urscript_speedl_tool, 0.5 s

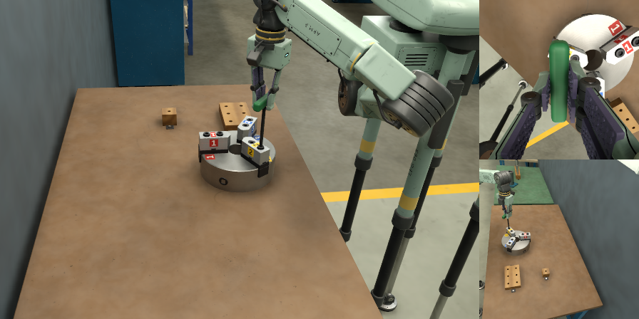R 83 479 969, 0 100 0, -87 0 49, 17. Base. Camera 1544, 3 55 83, 100 -5 0

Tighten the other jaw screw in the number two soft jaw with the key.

speedl(in_tool([0.001, -0.004, 0.001, 0.00, 0.00, 2.23]), a=5)
rq_move(255)
set_base([0.000, 0.000, 0.000])
